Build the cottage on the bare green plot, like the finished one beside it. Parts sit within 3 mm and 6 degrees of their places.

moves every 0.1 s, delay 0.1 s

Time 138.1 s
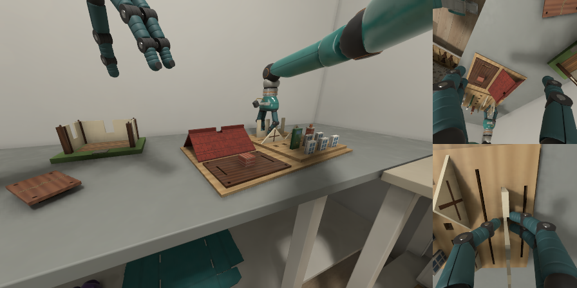C517 R554534410500600498453501588014t500484646i512515647m488515647e579466341 L465485316514597521417500556126t500575645i512426647m488426647e415428241 E454518

Rt500505500i500495500m500494500
Rt500506500
Rt500506500i500494500m500494500
Rt500506500i500494500m500493500
Rt500504500i500494500
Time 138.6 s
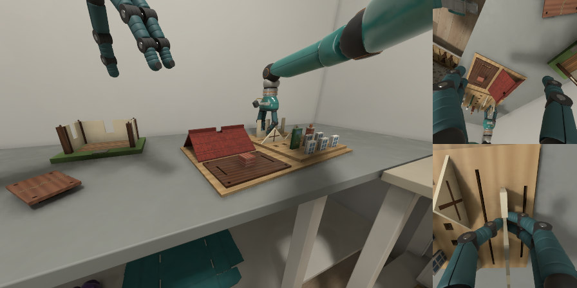C517 R554534410500600498453501588003t500490646i512510647m488509648e579466341 L465485316514597521417500556126t500575645i512426647m488426647e415428241 E454518

Rt500502499i500498499m500497499
Rt500511494i500493496m500491495
Rt500520489i500486493m500485492
Rt500525485i500482490m500480489
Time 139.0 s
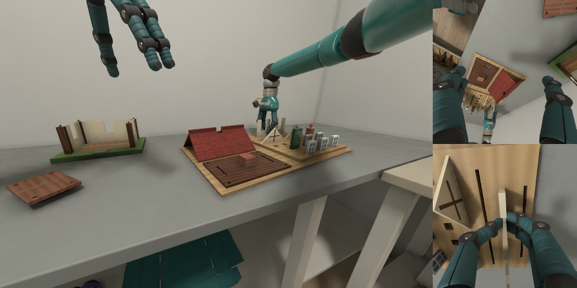C517 R554534410500600498453501588000t500491646i512508647m488508647e579466341 L465485316514597521417500556126t500575645i512426647m488426647e415428241 E454518

R500499500t500524486i500482491
R500495500
R499488500
R496480498500502500500
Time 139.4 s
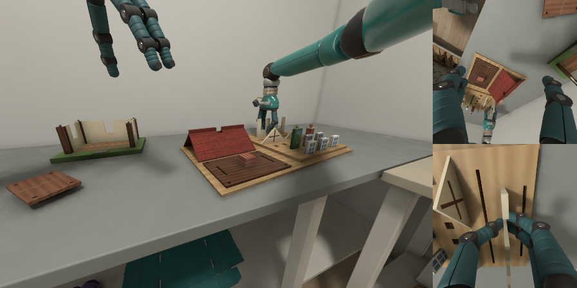C517 R554532410500600498453501588000t500492645i512508646m488508647e579465341 L465485316514597521417500556126t500575645i512426647m488426647e415428241 E454518

R491473494500504500500
R479470488500507500500
R469470481500511500500
R464471478501513500500
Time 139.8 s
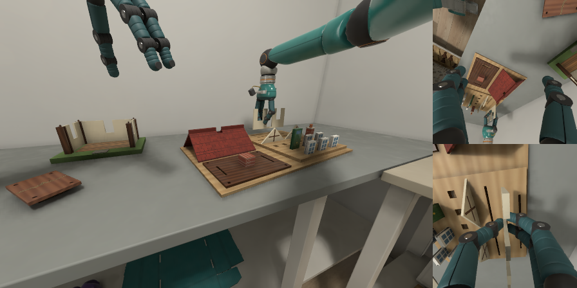C517 R545519405500600499463501593000t500492645i512508646m488508647e580459340 L465485316514597521417500556126t500575645i512426647m488426647e415428241 E454518

R463472478501514500500
R463474478500514501500
R464476479500513501500
R472482484500510500500
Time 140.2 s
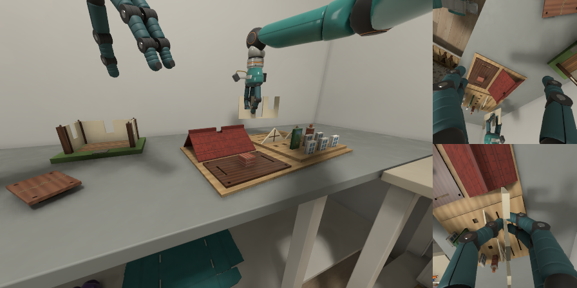C517 R529508395500600500482500598000t500492645i512508646m488508647e579456340 L465485316514597521417500556126t500575645i512426647m488426647e415428241 E454518

R482488489500507500500
R491495494
hold
R500500500500500501500
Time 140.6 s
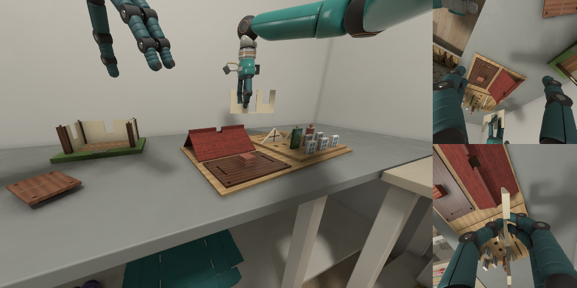C517 R524504392500600500488500599000t500492645i512508646m488508647e578456340 L465485316514597521417500556126t500575645i512426647m488426647e415428241 E454518

hold
hold
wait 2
B502502504
B509506515
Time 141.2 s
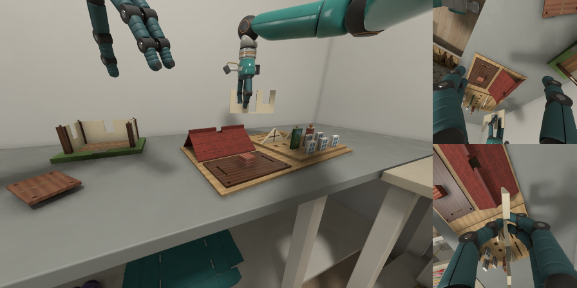C517 R524504392499600500488500599000t500492645i512508646m488508647e577456340 L465485316514597521417500556126t500575645i512426647m488426647e415428241 E454518

B518512530
R496501501500500499500 B526518545
B533523557
B537527564
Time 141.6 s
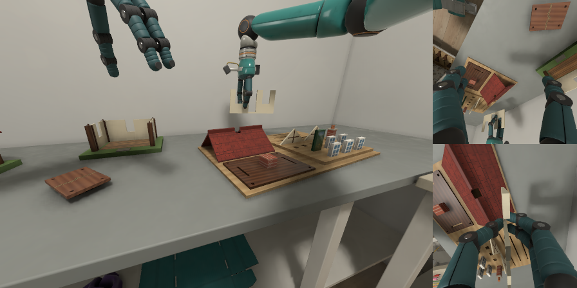C518 R524505392499600500488500599000t500492645i512508646m488508647e572456342 L465485316514597521417500556126t500575645i512426647m488426647e412428239 E454518

B539529568
B538528568
B536526563
B531522555
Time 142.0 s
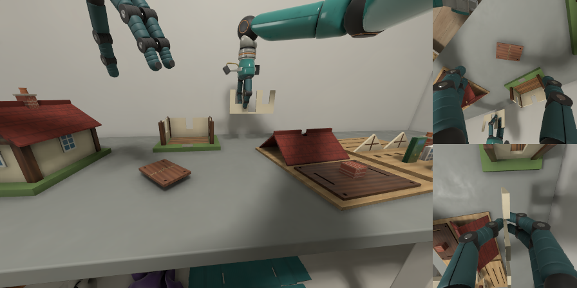C518 R524504392500600500488500599000t500492645i512508646m488508647e573456342 L465485316515597521417500556126t500575645i512426647m488426647e413428239 E454518

B524517543
B516512529
B507505513
hold
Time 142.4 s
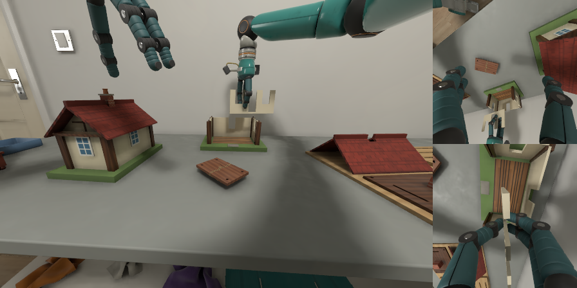C518 R524504392500600500489500599000t500492645i512508646m488508647e578456340 L465485316515597521417501556126t500575645i512426647m488426647e416428241 E454518

hold
hold
hold
hold
